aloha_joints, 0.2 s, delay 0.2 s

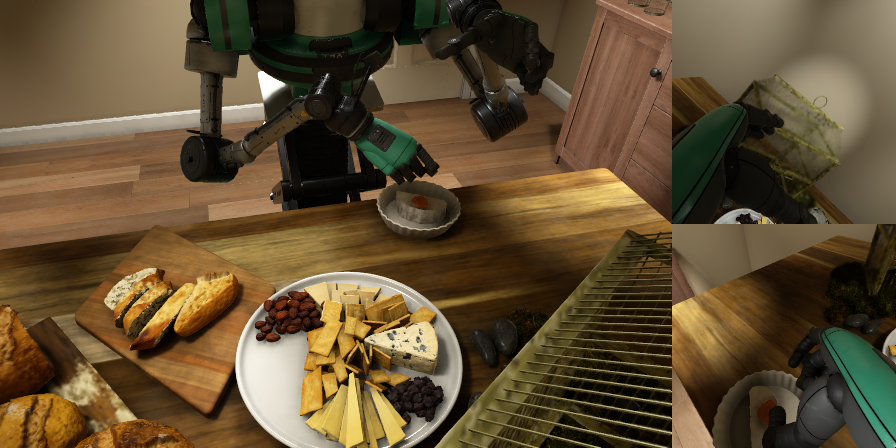R joints 37 15 -37 123 46 -80 42, 403 99 140, -30 54 -78, 87 49 0, 29, tips 16 16 107, 16 77 108, 6 44 74, -10 40 66, -21 39 59. L joints 49 26 -18 132 10 -73 110, 574 107 406, 68 -72 -13, -73 -68 -7, 96, tips 15 12 123, 21 -106 124, 4 -106 125, -13 -107 122, -28 -104 102. Torso joints 186. Camera 1155 -220 653, -76 17 -63, 22 98 0
[0.857, 0.447, -0.322, 2.301, 0.182, -1.280, 1.926, 1.00, 0.015, 0.012, 0.123, 0.021, -0.106, 0.124, 0.004, -0.106, 0.125, -0.013, -0.107, 0.122, -0.028, -0.104, 0.102, 0.650, 0.255, -0.651, 2.141, 0.805, -1.395, 0.739, 0.30, 0.016, 0.016, 0.107, 0.016, 0.077, 0.108, 0.006, 0.044, 0.074, -0.010, 0.040, 0.066, -0.021, 0.039, 0.059, 0.186]

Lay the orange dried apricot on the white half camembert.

[0.857, 0.447, -0.321, 2.300, 0.182, -1.280, 1.926, 1.00, 0.015, 0.012, 0.123, 0.021, -0.106, 0.124, 0.004, -0.106, 0.125, -0.013, -0.107, 0.122, -0.028, -0.104, 0.102, 0.628, 0.270, -0.573, 2.131, 0.932, -1.353, 0.729, 0.31, 0.015, 0.016, 0.107, 0.016, 0.077, 0.108, 0.006, 0.044, 0.073, -0.010, 0.040, 0.065, -0.021, 0.039, 0.060, 0.186]
